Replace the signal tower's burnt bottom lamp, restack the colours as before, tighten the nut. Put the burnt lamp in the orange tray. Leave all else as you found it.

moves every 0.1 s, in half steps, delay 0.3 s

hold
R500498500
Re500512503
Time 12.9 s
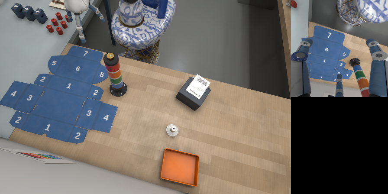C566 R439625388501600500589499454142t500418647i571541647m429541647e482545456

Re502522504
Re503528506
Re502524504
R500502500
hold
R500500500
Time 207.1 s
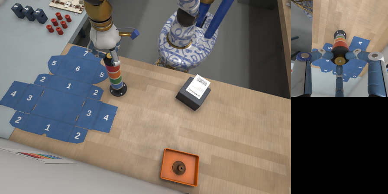C566 R473615339501600501461501408034t500475633i522512632m479512632e530562395

R500500500503382500500
R501500499501382499500
R500500500501382499500
R500500500503382500500
R500500500503382500500m499501501
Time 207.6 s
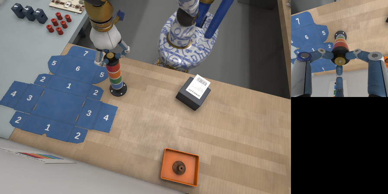C566 R473615338499600501564501423034t500475633i522512632m479512632e528562398

R500500500501382499500
R501500501501390499500m499502501
R501502501500430500500
R500502500500474500500
R500500500500496500500
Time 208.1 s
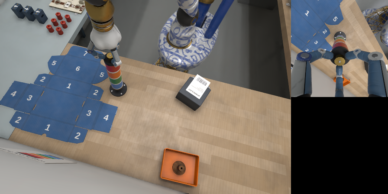C566 R472615338499600501598501520034t500474633i522512632m478512632e526562400

hold
Rt500503500i498499501m502500501
R499502501500502500500t500505500i496498501m504498501
R499502501500504500500t500505500i496498500m504497500
R499502501500508500500t500504500i495497500m504497500
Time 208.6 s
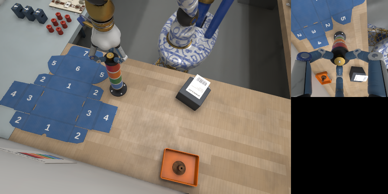C566 R473615338499600500587501549034t500474633i522512632m479512632e525561401

R500502500500512500500t500503500i495497500m504497500
R500502500500526500500t500499500m499500500
R499502499500544500500t500500499i498499499m501499499
R499502499499574501500t500503497i495498497m505497497
R499502499499602501500t500506496i492496494m508494495
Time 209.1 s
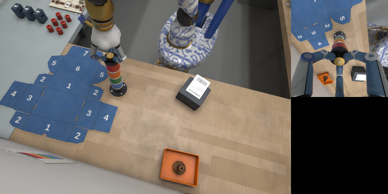C566 R473615339499600500589501545023t500480633i516509633m483510633e525561401

R499502499499616501500t500506497i491496494m509493495
R499500499500618500500
R497500500499618501500
R497500500499618501500m507493495
R497500500499620501500
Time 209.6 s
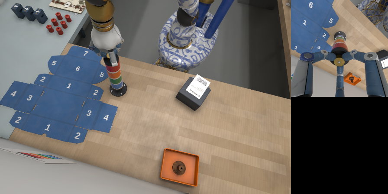C566 R473615339499600501597501475021t500481631i516507632m485511631e527561399

R497500500500620500500i491498495
R497500500497618500500
R496500502497618500500
R496500502499618501500
R496500502500618500500
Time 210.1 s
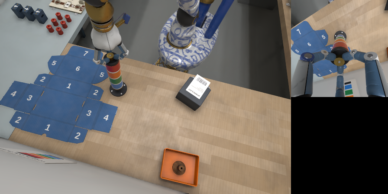C566 R473615338500600502525502403021t500481632i516507632m485511632e529562396

R497500503499620501500
R497500503499620501500
R497500503497618500500
R497500503497618500500
R497500506499618501500
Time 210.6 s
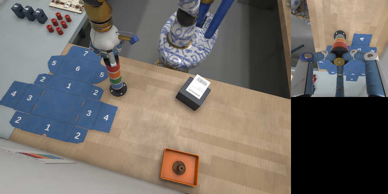C566 R473615338501600501427501432021t500481632i516507631m485511632e531562394

R499500504500618500500
R499500504499620501500
R499500504499620501500
R499500504499620501500i490499495
R500500503499618501500
